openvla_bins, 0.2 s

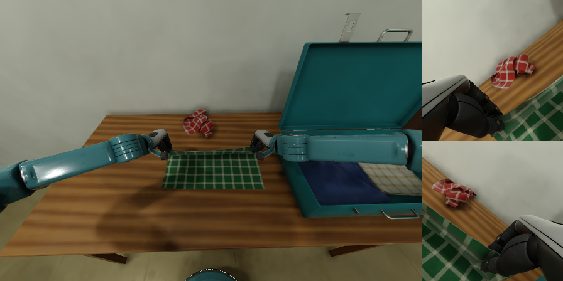R 178 35 625, -16 54 83, -9 -84 53, 0, tips 14 40 126, 21 50 126, 4 49 126. L -176 34 612, 15 53 84, -4 85 -53, 0, tips 14 -40 125, 21 -51 126, 4 -49 125. Base. Head 0 46. Camera 559, 0 -70 -72

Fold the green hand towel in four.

129 139 122 134 128 127 0 128 128 128 128 128 128 128 128 128 128 141 123 134 127 129 1 128 128 128 128 128 128 128 128 128 128 128 128 128 128
